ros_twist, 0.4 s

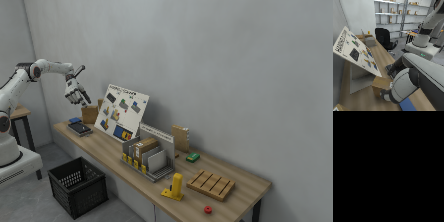R 675 128 145, 28 -45 -85, -85 -53 1, 36, tips 21 26 177, 21 106 178, 9 61 105, -14 57 94, -30 55 85. Base. Camera -334 -1161 643, 79 51 -35, 53 -85 -3

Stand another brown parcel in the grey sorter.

twist: {linear: {x: 0.000, y: -0.004, z: 0.000}, angular: {x: -0.01, y: 0.00, z: -0.01}}
gripper: {position: 0.036}
thumb: {thumb_x: 0.000, thumb_y: 0.000, thumb_z: 0.000}
index: {index_x: 0.000, index_y: 0.000, index_z: 0.000}
middle: {middle_x: 0.000, middle_y: 0.000, middle_z: 0.000}
ring: {ring_x: 0.000, ring_y: 0.000, ring_z: 0.000}
little: {little_x: 0.000, little_y: 0.000, little_z: 0.000}
cmd_vel: {linear: {x: 0.000, y: 0.000}, angular: {z: 0.000}}
